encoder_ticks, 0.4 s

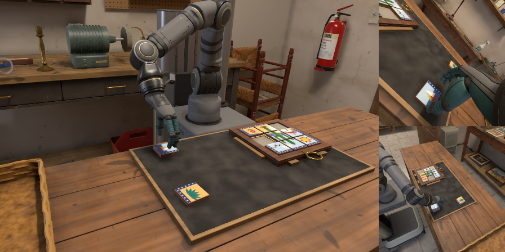R joints 12 17 -53 107 57 60 -93, 355 -304 54, 0 1 -100, 100 2 0, 60, tips 12 3 105, 18 76 105, 3 75 105. Torso joints 423. Base. Camera 927 -573 372, -79 46 -41, 49 87 5
2186,2236,1440,3262,2692,2728,995,60,12,3,105,18,76,105,3,75,105,423,0,0,2048

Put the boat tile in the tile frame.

2217,2267,1451,3246,2720,2735,965,61,12,2,105,18,76,105,3,76,105,423,0,0,2048
